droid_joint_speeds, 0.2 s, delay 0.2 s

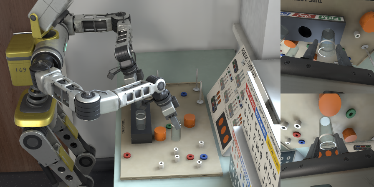R joints 93 55 -98 94 -101 65 -146, 554 -278 92, 38 6 -92, -15 99 0, 39. L joints 92 -1 -91 92 75 -87 84, 415 -101 113, 29 -5 -96, 16 99 0, 50. Torso joints 414. Base. Camera 408 -1763 1214, 0 84 -55, 100 -3 -3

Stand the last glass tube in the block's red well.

[0.26, 0.03, 0.12, 0.10, 0.17, 0.33, 0.00, 0.74, 0.27, 0.03, 0.17, -0.04, 0.25, -0.14, -0.11, 0.54, 0.010, 0.000, 0.000, 0.00]
